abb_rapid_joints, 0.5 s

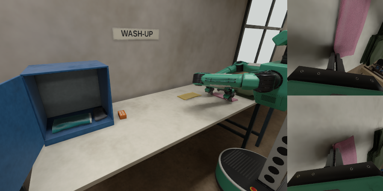R joints 89 7 -113 79 -96 102 74, 596 -80 23, -1 -58 -81, -1 -81 58, 4. L joints 84 23 -110 122 -118 40 107, 386 -81 22, -1 -58 -81, -2 -81 58, 4. Torso joints 588. Base. Camera -249 1349 607, 79 -48 -38, -52 -85 0
T_ROB_R: MoveAbsJ [89.4,6.8,-112.7,79.3,-96.4,101.6,73.9], vmax, fine, tool0;
T_ROB_R: g_MoveTo 4.1;
T_ROB_L: MoveAbsJ [83.8,23.0,-110.3,122.0,-117.9,39.7,106.9], vmax, fine, tool0;
T_ROB_L: g_MoveTo 4.0;
Set_torso [587.7];
Set_base [0.0,0.0,0.0];

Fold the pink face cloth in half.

T_ROB_R: MoveAbsJ [89.8,6.8,-112.3,79.4,-96.0,102.0,73.7], vmax, fine, tool0;
T_ROB_R: g_MoveTo 21.8;
T_ROB_L: MoveAbsJ [84.4,23.3,-110.0,122.4,-116.9,39.9,106.6], vmax, fine, tool0;
T_ROB_L: g_MoveTo 21.7;
